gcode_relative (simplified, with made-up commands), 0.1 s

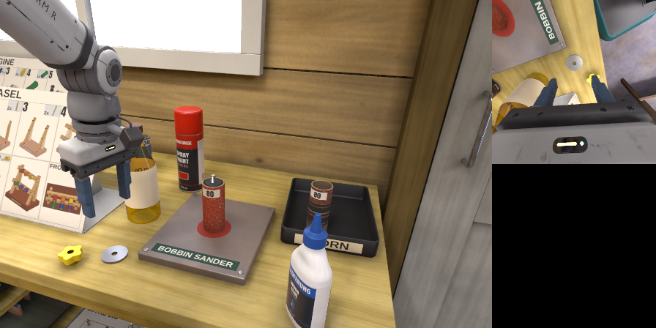R 489 2 123, 3 6 -100, -90 43 0, 63. Camera 25 -279 418, 91 8 -41, 9 -100 2

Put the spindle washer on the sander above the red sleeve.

G91 G1 X-0.1 Y0.3 Z-20.4 A-0.9 B0.1 C4.7 S62.6
